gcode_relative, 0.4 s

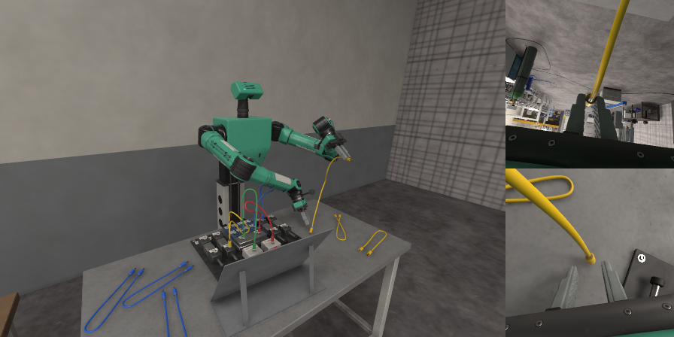R 563 105 64, 54 9 -84, 51 -82 25, 32. L 700 172 448, 78 -1 -63, 0 100 -1, 13. Base. Camera 1347 -788 706, -79 53 -29, 56 83 1

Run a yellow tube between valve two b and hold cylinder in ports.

T1 G91 G1 X17.2 Y2.6 Z-26.2
T2 G91 G1 X0.0 Y0.0 Z0.0 A0.0 B0.0 C0.0 S0.0
